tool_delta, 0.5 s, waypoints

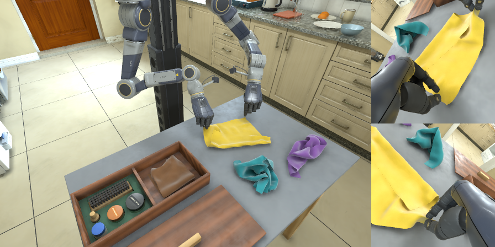R 74 602 683, 2 100 -5, 38 -5 -92, 0, tips 14 34 124, 17 47 124, 7 45 63, -10 43 56, -22 42 51. L 270 606 784, -1 100 -3, 21 3 98, 0, tips 14 -38 124, 18 -55 126, 6 -44 70, -10 -41 62, -21 -40 56. Base. Camera 654, -2 65 76, 100 3 0

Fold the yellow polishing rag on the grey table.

R500500500t503518494i503484492m500500500r500500500l500500500 L499504511496500510519t500515500i498484499m500500505r500500503l500501503 B500500500
